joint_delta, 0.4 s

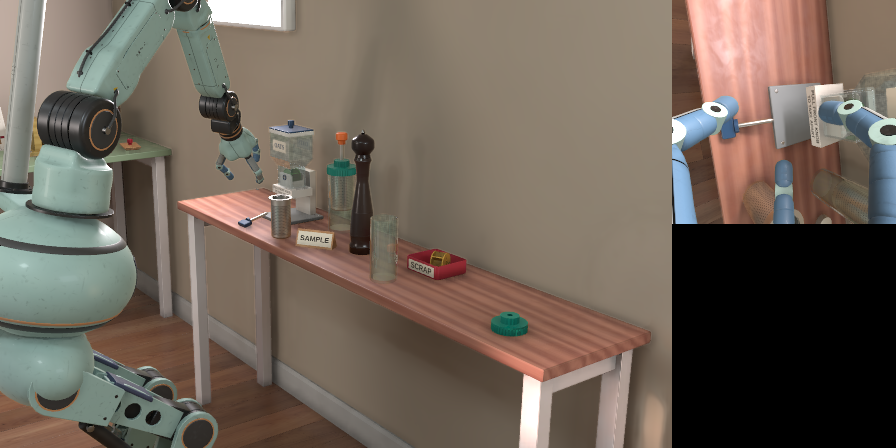R joints -29 31 109 -3 -10 60, 512 324 150, 52 37 -77, 79 -56 26, 75, tips 0 -52 147, 37 21 147, -37 21 147. Torso joints 163. Base. Camera -609 -1684 649, 55 79 -27, 82 -57 0

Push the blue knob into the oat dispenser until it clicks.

R435571578767238443477t500518500i492495500m508495500 B500500500
